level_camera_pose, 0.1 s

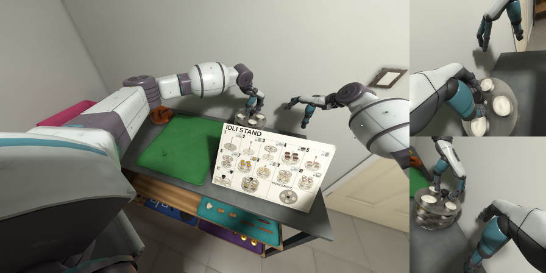R 501 436 625, -6 98 21, -27 -21 94, 119, tips 21 -14 152, 30 130 154, 6 130 154. L 285 455 703, 0 100 -1, -86 0 -50, 41, tips 22 -27 153, 33 -89 155, 9 -89 155. Base. Head 42 43. Camera 630, 0 69 73, 100 0 0
R625609406494598521473479594119t500500500i500500500m500500500 L571614426500600499414500450041t500500500i500500500m500500500 B500500500 E500500

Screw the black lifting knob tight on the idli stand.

L571614426500600500435500424041t500501500i500499500
